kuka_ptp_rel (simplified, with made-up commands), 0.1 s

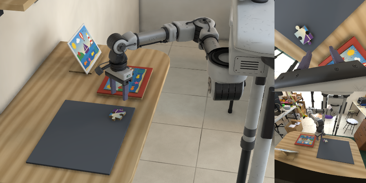R joints 81 94 -86 117 -84 91 -17, 644 -161 62, 1 1 -100, 81 -59 0, 59. Torso joints 612. Base. Camera 312 1278 1030, 15 -83 -54, -99 -17 -2

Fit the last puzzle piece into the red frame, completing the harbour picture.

PTP_REL {A1 -1.41, A2 -0.15, A3 0.12, A4 1.11, A5 0.04, A6 -0.04, A7 -3.86}
